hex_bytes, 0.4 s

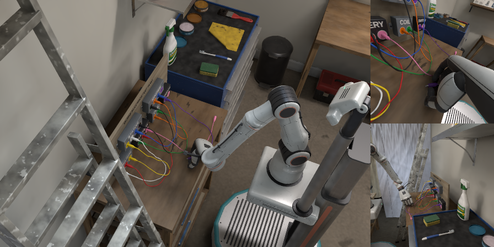R 119 1740 1134, -34 94 6, 18 0 98, 13, tips 25 43 154, 25 91 155, 9 62 105, -14 57 94, -30 56 85. Base. Camera 1737, 4 79 61, 100 -5 0

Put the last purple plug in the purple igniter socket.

7FE7FF804800800800F6280184080180F7AF807800800800800800800800800800800800800
